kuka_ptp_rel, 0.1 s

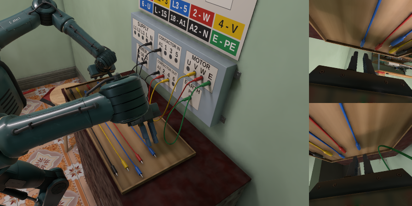R joints 104 17 -124 88 -91 101 -24, 481 -217 902, -1 -67 -74, 100 -1 -1, 17. L joints 106 25 -126 93 84 -98 154, 481 266 901, 1 67 -74, -100 0 -1, 17. Torso joints 353. Base. Camera 190 -631 1465, 45 64 -62, 84 -54 5

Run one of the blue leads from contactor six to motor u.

R: PTP_REL {A1 -0.84, A2 -0.20, A3 -0.28, A4 -0.24, A5 -0.47, A6 -0.54, A7 0.40}
L: PTP_REL {A1 -1.05, A2 -0.49, A3 0.06, A4 -1.06, A5 0.03, A6 0.31, A7 -0.39}
